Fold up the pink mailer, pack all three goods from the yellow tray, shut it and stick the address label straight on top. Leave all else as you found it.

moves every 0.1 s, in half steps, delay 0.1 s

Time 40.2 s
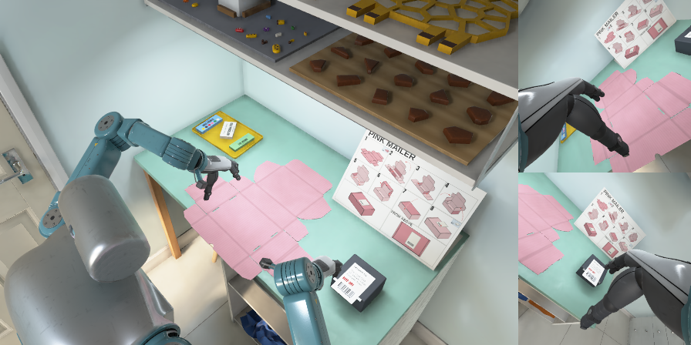C547 R533729369500600500572500569096t515488623i521606624m504606625e525715288 L469723446500600500428500431096t515512623i521394624m504394625e393690471

hold
R500502500 L500502500
Re498496496 Le498498499
Re495490494 Le497494498
Re491486491 Le495490496
R500502500e491482489 L500502500e494486498
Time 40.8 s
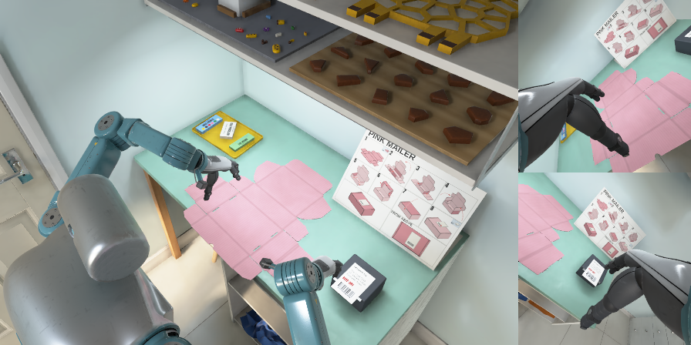C547 R533729369500600500573500569096t515488623i521606624m504606625e525714287 L469723446500600500428500431096t515512623i521394624m504394625e392690471

Re489478487 Le492484497
Re489476487 Le494484495
Re488472486 Le494480495
Re488472486 Le494480495
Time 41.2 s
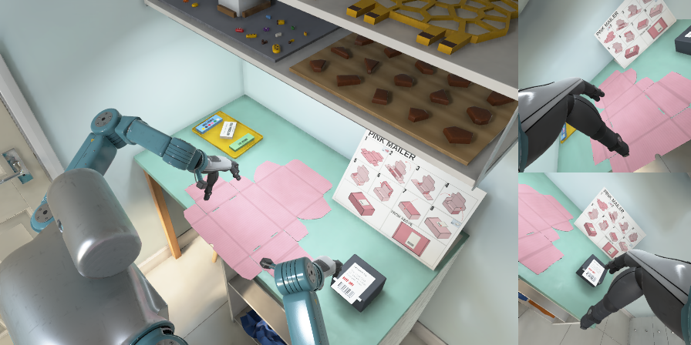C547 R533729369500600500572500569096t515488623i521606624m504606625e523709284 L469723446500600500427500431096t515512623i521394624m504394625e391686470

Re488470486 Le492478494
Re488470489 Le494480495
Re488472489 Le494480495
Re488470489 Le494478495
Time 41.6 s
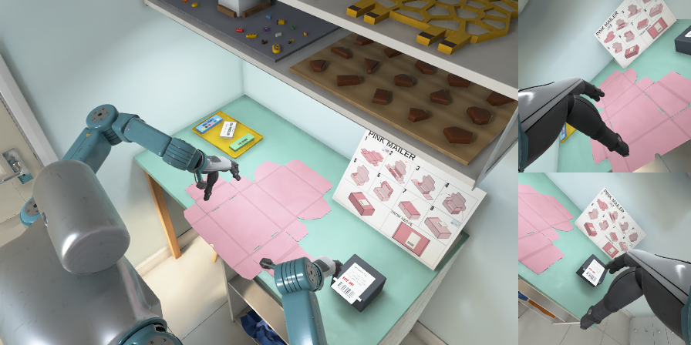C547 R533729369500600500572500569096t515488623i521606624m504606625e520703282 L469723446500600500428500431096t515512623i521394624m504394625e390681469

Re490470490 L500500500e495478494
R500500500e490472493 Le495480494
Re492476494 L500500500e496482495
R500498500e494480495 L500498500e496484495
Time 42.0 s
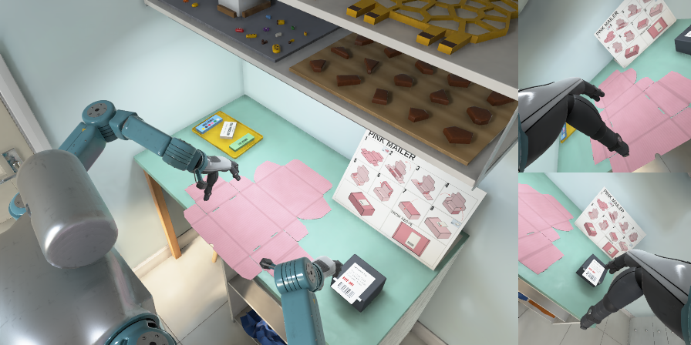C547 R533729369500600500573500569096t515488623i521606624m504606625e518697280 L469723446500600500428500431096t515512623i521394624m504394625e388677468

Re495486496 Le498490496
R500498500
hold
L500498500
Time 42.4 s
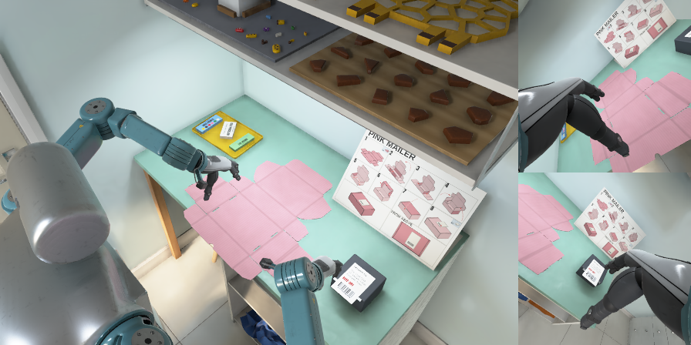C547 R533729369500600500572500569096t515488623i521606624m504606625e517694279 L469723446500600500428500431096t515512623i521394624m504394625e388675467

hold
hold
hold
hold
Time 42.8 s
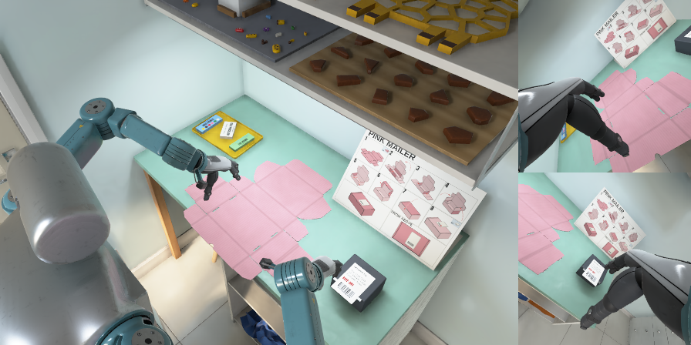C547 R533729369500600500572500569096t515488623i521606624m504606625e517694279 L469723446500600500428500431096t515512623i521394624m504394625e388675467

B502505500
B506516500
B512530501
B517542501
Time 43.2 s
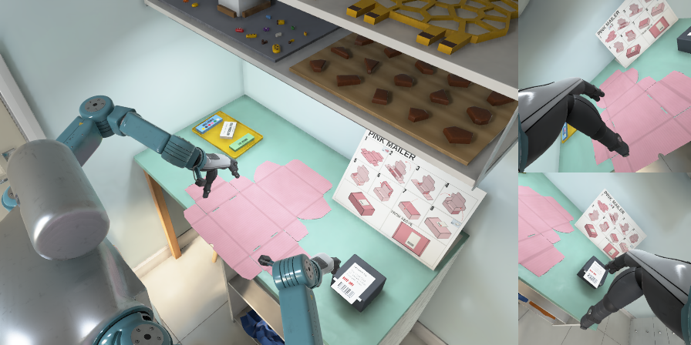C547 R531729372500600500572500569096t515488623i521606624m504606625e516694282 L468723450500600500428500431096t515512623i521394624m504394625e387675470

B519548501
B518548501
B515541501
B511528501
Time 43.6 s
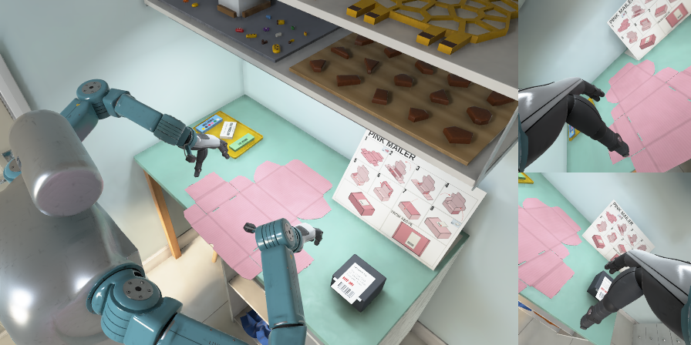C547 R522729395500600500572500569096t515488623i521606624m504606625e508694303 L458723472500600500428500431096t515512623i521394624m504394625e378675490

B506513500
hold
hold
hold
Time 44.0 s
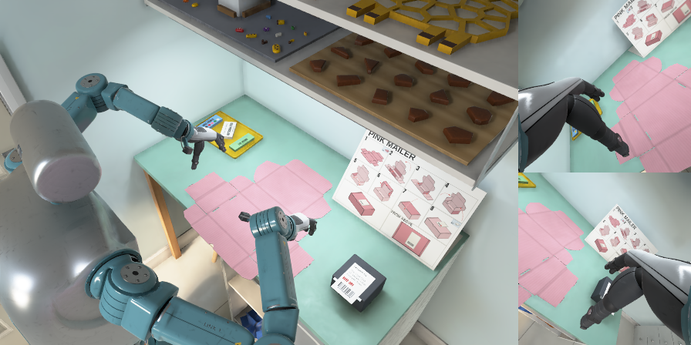C547 R520729400500600500572500569096t515488623i521606624m504606625e505694311 L456723477500600500428500431096t515512623i521394624m504394625e375675498

hold
hold
hold
hold
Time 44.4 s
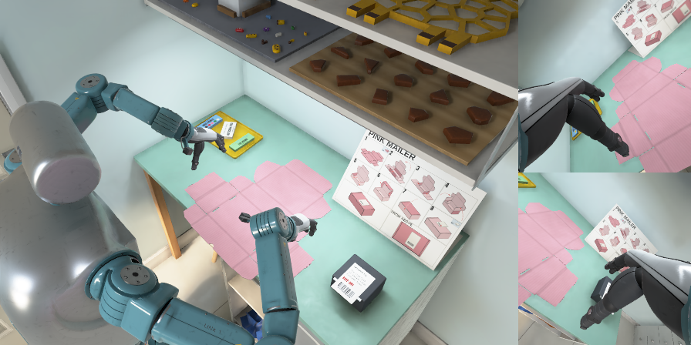C547 R520729400500600500572500569096t515488623i521606624m504606625e505694310 L456723477500600500428500431096t515512623i521394624m504394625e375675498

hold
hold
E509506
E526517
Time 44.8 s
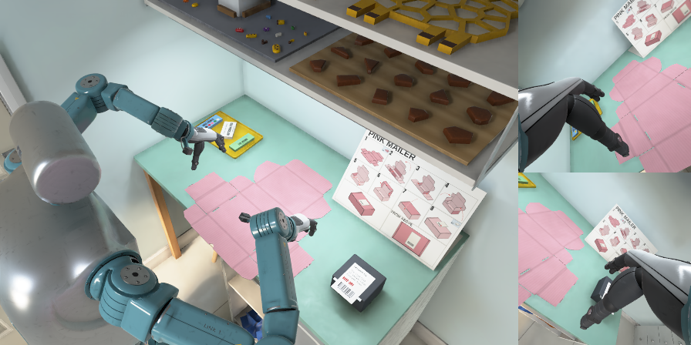C547 R520729400500600500572500569096t515488623i521606624m504606625e505694310 L456723477500600500428500431096t515512623i521394624m504394625e375675498

E539525
E536523
hold
hold
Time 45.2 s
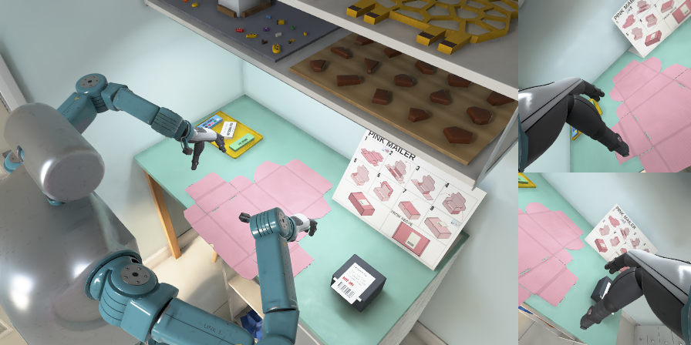C547 R520729400500600500572500569096t515488623i521606624m504606625e505694310 L456723477500600500428500431096t515512623i521394624m504394625e375675498

hold
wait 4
Lt507496501i500497499m500499500
Lt537473501i501491496m500491499
Lt558443487i503475486m500478495
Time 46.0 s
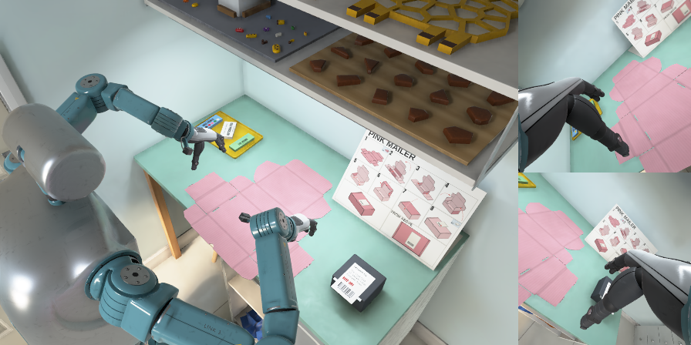C547 R520729400500600500572500569096t515488623i521606624m504606625e505694310 L456723477500600500428500431096t516511623i521394624m504394625e375675498

Lt551418467i505469479m500461483
Lt512411453i505470475m500464479
Lt487436462i503484485
Lt479466480i501496496m500491491
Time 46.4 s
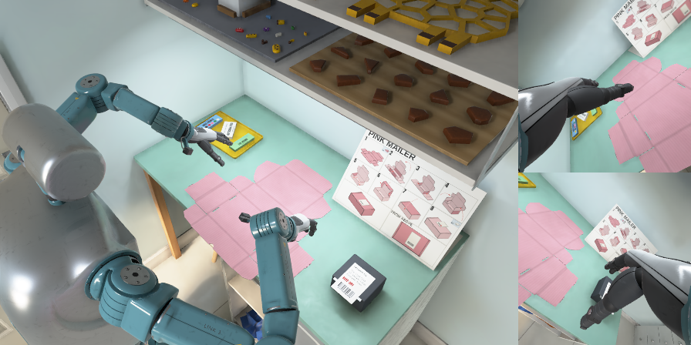C547 R520729400500600500572500569096t515488623i521606624m504606625e505694310 L456723477500600500428500431058t580433596i526364605m504356612e375675498

Lt486489495i501499499m500499499
Lt495503506i501509508m500530519
Lt491510513i502519516m501585516
Lt484517516i502526518m501607474
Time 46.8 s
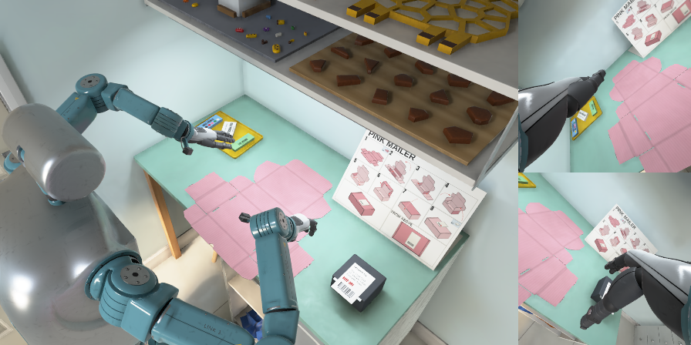C547 R520729400500600500572500569096t515488623i521606624m504606625e505694310 L456723477500600500428500431028t559400578i527360602m504354609e375675498

Lt477518512i502518512m501579445
Lt481512506i500514507
Lt489504499i500507503
Lt496502501m500500493
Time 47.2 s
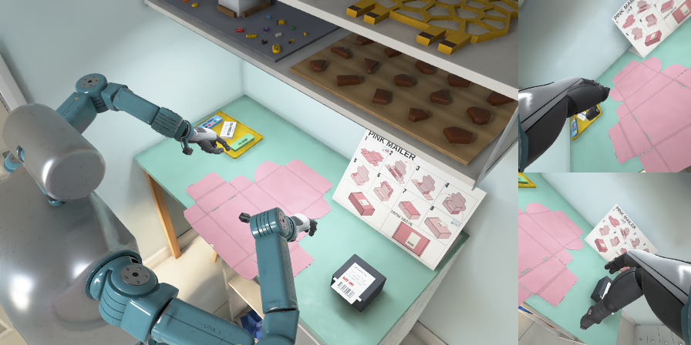C547 R520729400500600500572500569096t515488623i521606624m504606625e505694310 L456723477500600500428500431000t536418594i529385620m505461574e375675498

Lt500503501m500499494
Rt507504501i500503499m500501500 Lt501503501
Rt537527501i501509496m500509499
Rt558557487i503525486m500522495 Lt500501500
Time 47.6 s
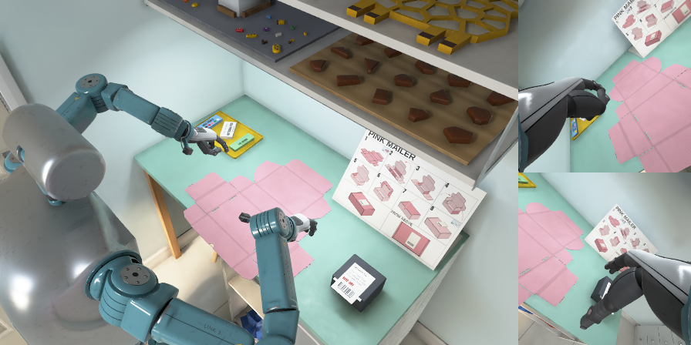C547 R520729400500600500572500569096t516489623i521606624m504606625e505694310 L456723477500600500428500431000t533421595i529390621m505460565e375675498

Rt551582467i505531479m500539482
Rt512589453i505530475m500536479
Rt487564462
Rt479534480i501504496m500508493
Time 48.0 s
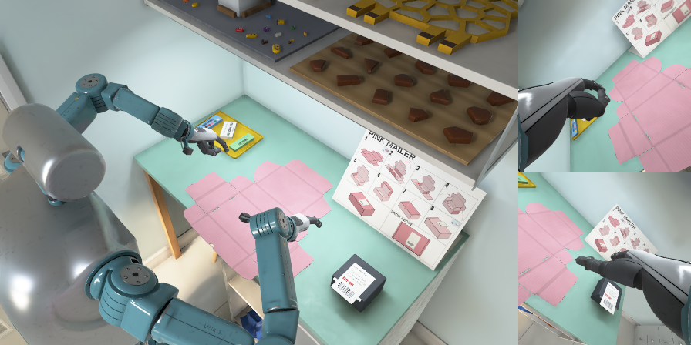C547 R520729400500600500572500569057t580567596i526636605m504643611e505694310 L456723477500600500428500431000t533422595i529390621m505460564e375675498

Rt487511495i501501498m500499501
Rt493499505i501492507m500468519
Rt491490513i502481515m501414513
Rt484483516i502477516m501395471
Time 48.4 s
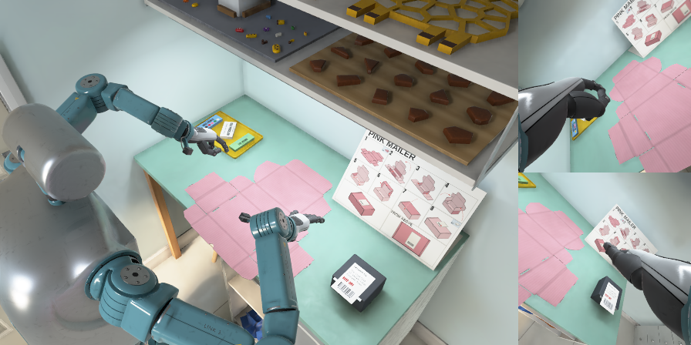C547 R520729400500600500572500569026t559600578i527638603m504644610e505694310 L456723477500600500428500431000t533422595i529390621m505460564e375675498

Rt477481512i502484510m501424444
Rt482486507i501492503
Rt490493501i501498500
Ri500500499m500500493
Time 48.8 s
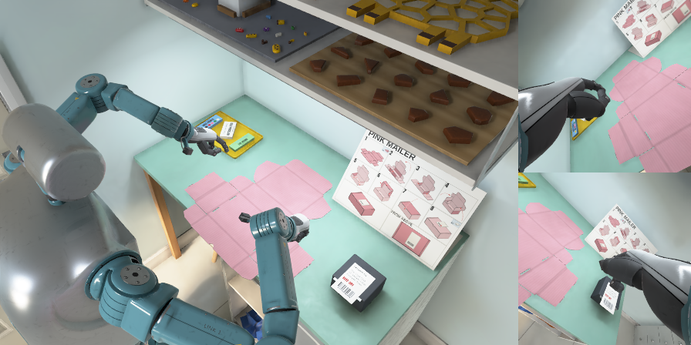C547 R520729400500600500572500569000t536582594i529611622m505540573e505694310 L456723477500600500428500431000t533422595i529390621m505460564e375675498

Rt500498500i500500499m500501495
Ri500502498 L501500499
Rt500499500 L506502494500504500500
Ri501504498 L510504487499510499500e503516500
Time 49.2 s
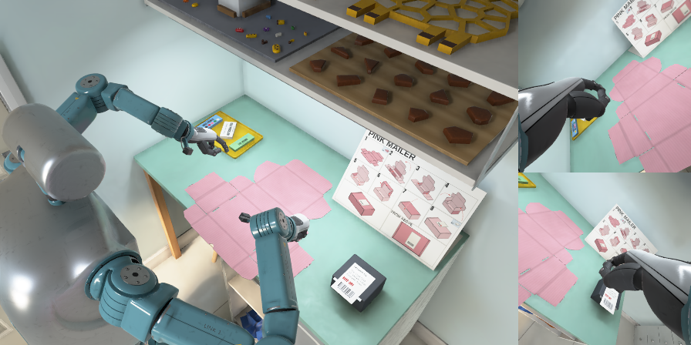C547 R520729400500600500572500569000t533578595i528607624m505541565e505694310 L456723477500600500428500431000t533422595i529390621m505460564e375675498

L519506479497514497500e506528500
L524508471496520496500e511538497
L530510465494526494500e513548496
Ri500504498 L534510461494528491500e516556493
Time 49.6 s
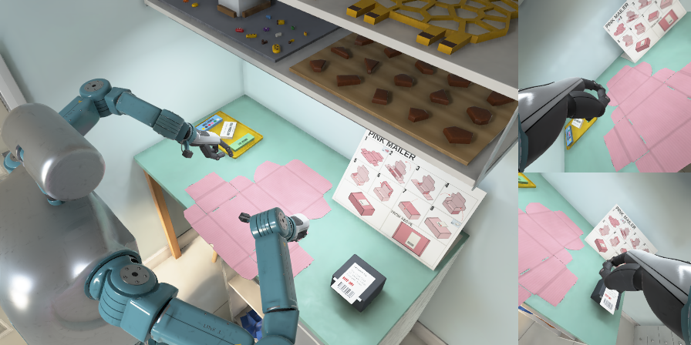C547 R520729400500600500572500569000t533578594i529607624m505541564e505693310 L460724473502600498421500439000t533422595i529390621m505460564e377680497

L537508458494530489500e514568489
L539506457494532486500e513576485
L539506462495532483500e510582479
L538508471495530480500e504590473
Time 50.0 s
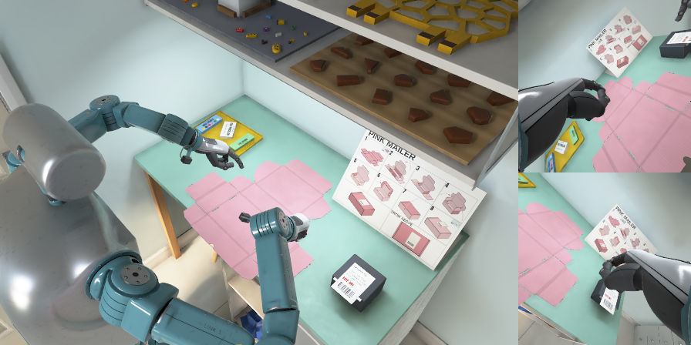C547 R520729400500600500572500569000t533578594i528606624m505541564e505694310 L468726463508599493409504458000t533422595i529390621m505460564e380693495

L536510482496524476500e497594466
L530514496497520477500e493598459
L524520510500514477500e486598452
L517528526500508477500e479596445
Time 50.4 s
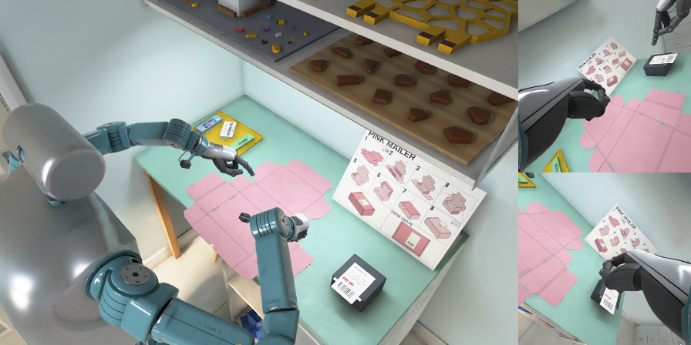C547 R520729400500600500572500569000t533578594i528606624m505541564e505694310 L476728459521597487405518476000t533422595i529390621m505460564e381713488

L507540541503502480500e472592440
L494554554504496484500e467588435
L484568563509492489500e462580430
L471580568510488493500e458570429
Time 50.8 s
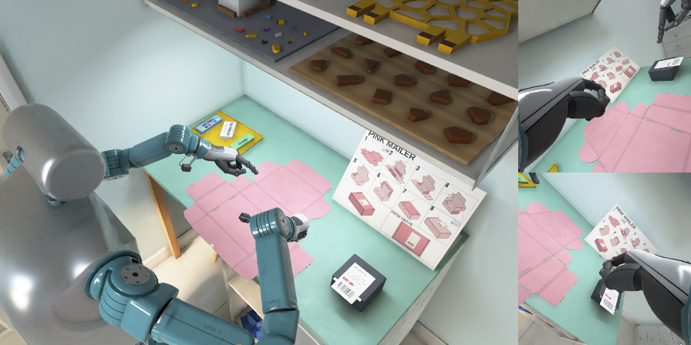C547 R520729400500600500572500569000t533578594i528606624m505541564e505694310 L478736467535593487408532478000t533422595i529390621m505460564e375733475

L457588567510486499500e458562429
L444596566510484504500e457552430
L437598559511484509500e458542435
L433592549511486511500e461534437
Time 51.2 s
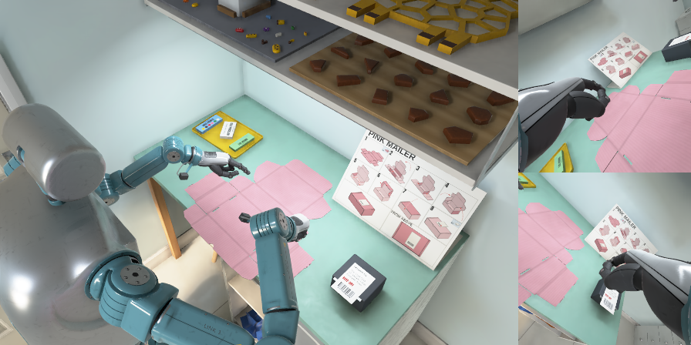C547 R520729400500600500572500569000t533578594i528606624m505541564e505694310 L470754482537593497411535472000t533422595i529390621m505460564e366746460

L433586540510488513500e465528445
L436576532508488511500e471520453
L445562524506490511500e476514462
L459544515504494510500e483508472
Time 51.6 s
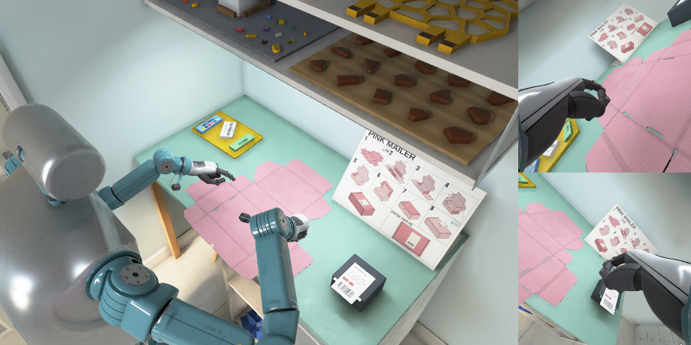C547 R520729400500600500572500569000t533578594i528606624m505541564e505694310 L455773492529595507411530466000t533422595i529390621m505460564e358752448

L473528510504496507500e490504484
L487512504e496502493
hold
hold
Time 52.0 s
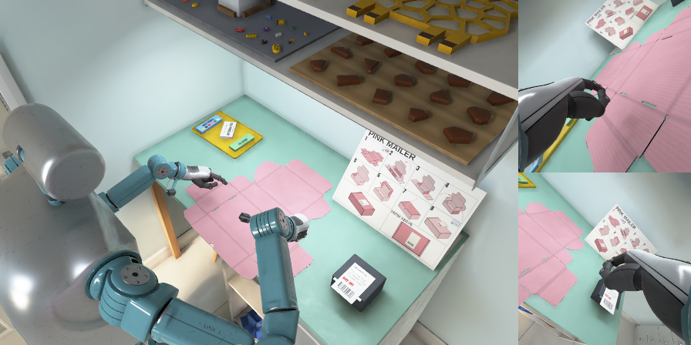C547 R520729400500600500572500569000t533578594i528606624m505541564e505694310 L448780494524597510411526463000t533422595i529390621m505460564e356753444

L501500499
hold
hold
L501500499
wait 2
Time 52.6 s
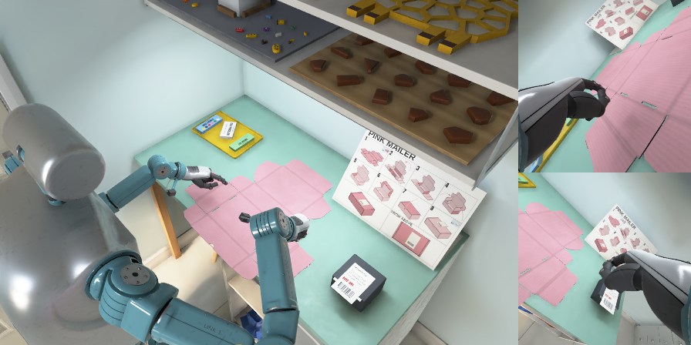C547 R520729400500600500572500569000t533578594i528606624m505541564e505694310 L449780494524597510411526463000t533422595i529390621m505460564e356753444

hold
R500500503500498500500
R497504514501494499500
R493508530504488496500e503524520
R488512548506480494500e503540531
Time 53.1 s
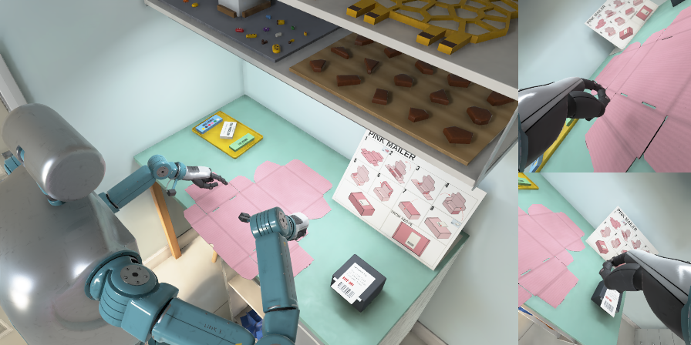C547 R520730402501600501570499571000t533578594i528606624m505541564e505694311 L449780494524597510411526463000t533422595i529390621m505460564e356753444

R484516563509474494500e500554542
R479520576513470493500e492568549
R475528580517468492500e481582552
R474532582518470490500e468594553
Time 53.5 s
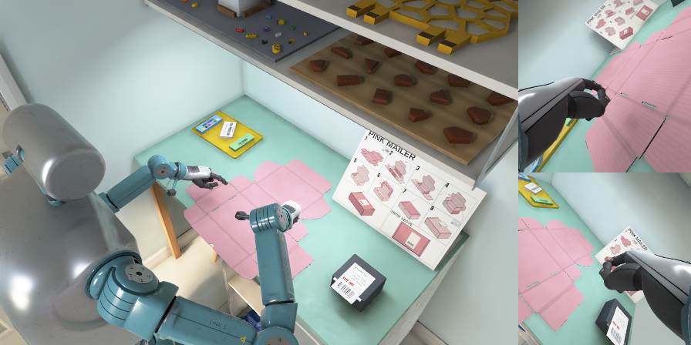C547 R516733417504600509554490584000t533578594i528606624m505541564e505705320 L449780494524597510411526463000t533422595i529390621m505460564e356753444

R477540576521476490500e453604552
R481548566520482492500e436608549
R485558551518488493500e418606542
R491570534516496493500e404600533
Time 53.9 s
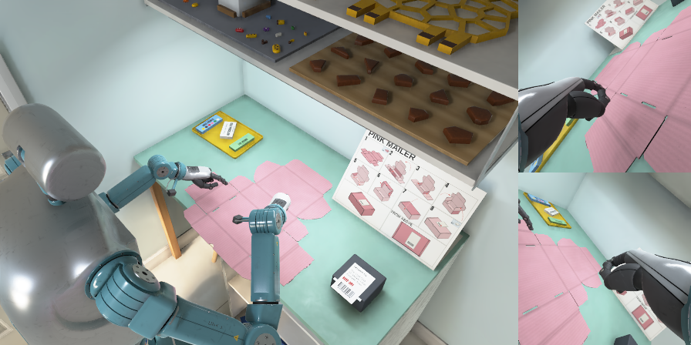C547 R512742433507597524538475589000t533578594i528606624m505541564e495727331 L449780494524597510411526463000t533422595i529390621m505460564e356754444

R496584516509502494500e395590524
R497592500504506496500e391576520
R496596484500508497500e392560513 L500500500
R492594474496510499500e399546509
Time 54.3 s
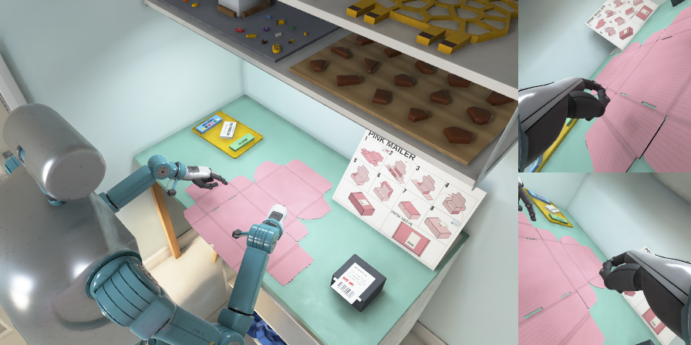C547 R511761435510595529539469587000t533578594i528606624m505541564e474746337 L449780494524597510411526463000t533422595i529390621m505460564e356753444

R490586470492510500500e415532508
R490570473492508500500e432522505
R490550479494506500500e450512504
R493526487e473506501
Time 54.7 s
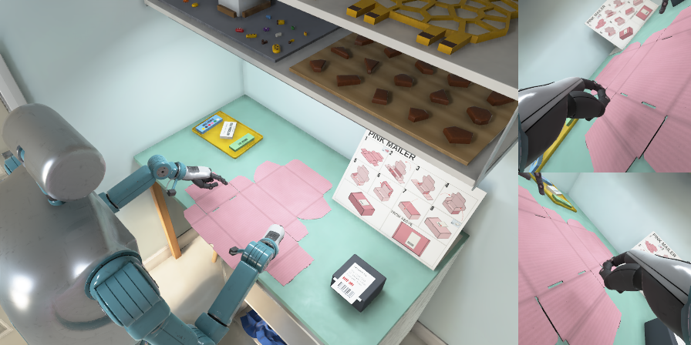C547 R509778429512596524544473585000t533578594i528606624m505541564e455753339 L449780494524597510411526463000t533422595i529390621m505460564e356753444

R499508496e491502503
hold
hold
hold
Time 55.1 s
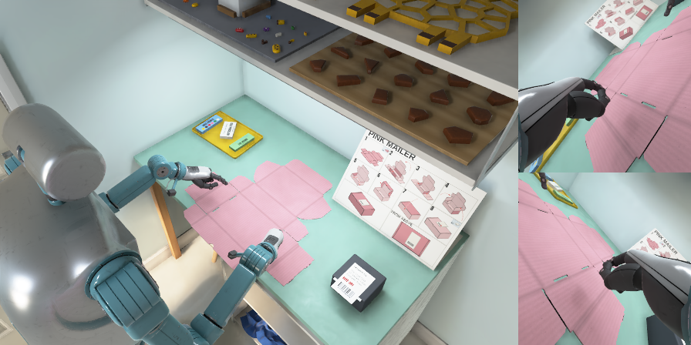C547 R509780428512596523545474585000t533578594i528606624m505541564e451754339 L449780494524597510411526463000t533422595i529390621m505460564e356753444

R499528499499500501500e513496485 L500528500e484498513
R499556499e523494472 L500554500e479496515
R499558499e516496479 L497558500e487498507
R500546500 L499546499e496500499
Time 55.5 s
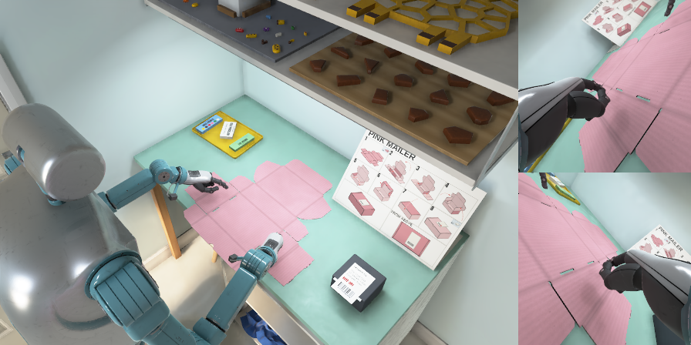C547 R508787428512597522545475586000t533578594i528606624m505541564e454754336 L449787494524597510411526463000t533422595i529390621m505460564e354753446

R500538500 L497538500e500502497
R500532500 L499532501e501502499
R500520500i501503498 L500520500e501500499
Ri501502498 Le501500499
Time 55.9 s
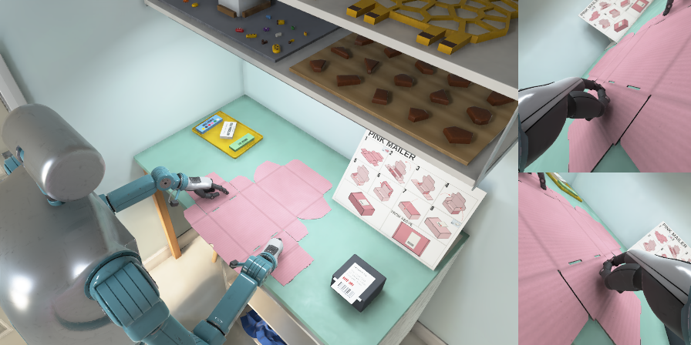C547 R508793428512596524545473585000t533578594i528609623m505541564e454754335 L448794494525596510411527463000t533422595i529389621m505460564e353753446

Ri501502498 Li500502501
Ri501502497 Li500503501
Li500504501
R500514500i501501497 L501512501499502504500
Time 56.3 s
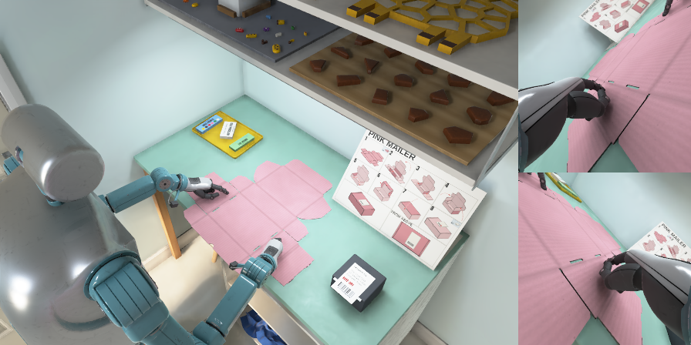C547 R508794428512596525545472585000t533578594i529612622m505541564e454753335 L448794494526596510411528463000t533422595i529388621m505460564e353753445

R496514499i500498498 L499514499
R482512487i501500498 L482514484
R469510474i501497500 L465514470
R458506466i501495502 L457510461i500508504
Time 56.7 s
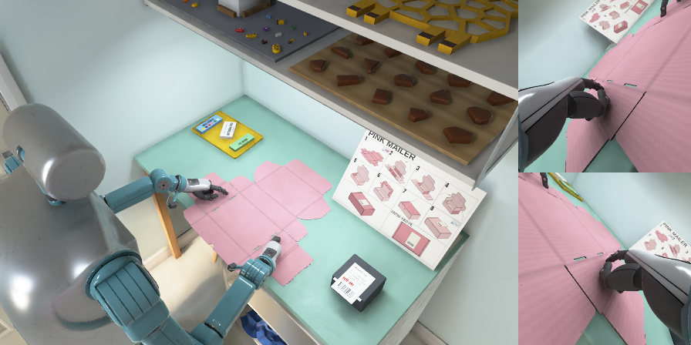C547 R506795426512596524545473585000t533578594i529617616m505541564e453754334 L446795492526596510411528464000t533422595i528384619m505460564e351753445

R455504463i501493503 L452508460i500510505
R457506464i500493504 L452508460i500511505
R458506466i500492504 L454508461i500510504
R459506464i500491504 L455510463i500511504
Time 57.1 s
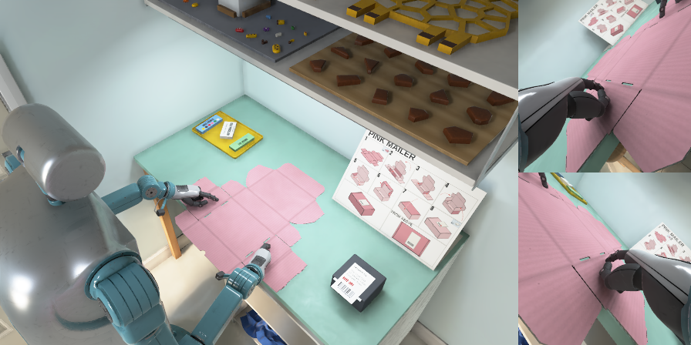C547 R498795419512596524545473585000t533578594i530616617m505541564e445754326 L437795484526596510411528464000t533422595i529384619m505460564e341754438

R464506469i500491504 L459510467i500511504
R478508480i500491505 L473510479i500513505
Ri499490505 Li500514505
R499508496 Li500514505
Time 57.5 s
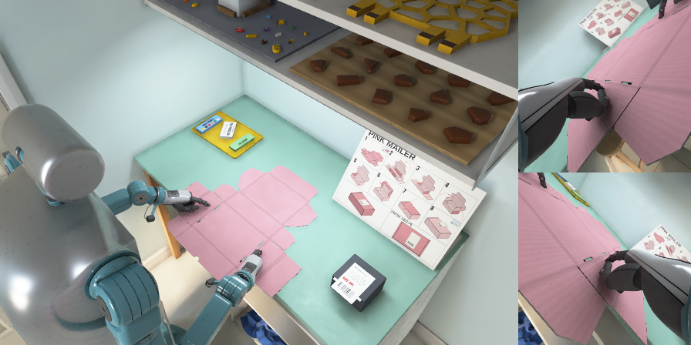C547 R492795414512596525545472585000t533578594i530615618m505541564e439753320 L431795479526596510411528464000t533422595i529386620m505460564e334753433

Li500514505
R497510494i499490504 Li499515505
R486510486i499489505 L489512491
R476510476 L483512486i499516505
R480510480i499486505 L485512487
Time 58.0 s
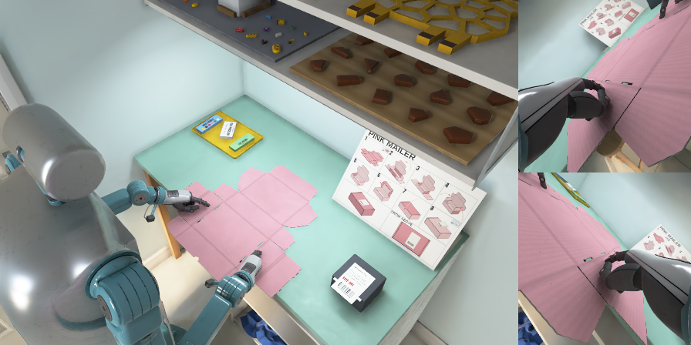C547 R491795414512596525545472585000t533578594i529615619m505541564e438753319 L431795479527596510411529464000t533422595i529387620m505460564e333753432

Ri499484506 Li499516504
R499510496i499484506 Li499516504
Ri499483506 Li499516504
R499506496i499485505 L494510497
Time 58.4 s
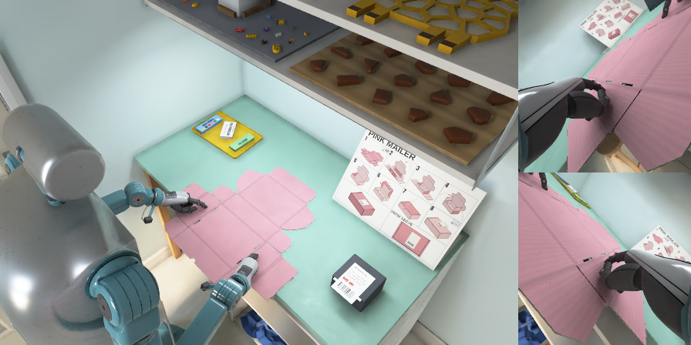C547 R489794412513596525545472585000t533578594i529613620m505541564e436753317 L430794478527596510411529464000t533422595i529390621m505460564e332753431

R504480501494500506500 L496492499
R513450507497502514500 L499474496499502507500
R531434512508510531500i498487503 L502470482500516506500i498512502e494496517
R545436515517514548500i500504499 L502476462500532503500i499499500
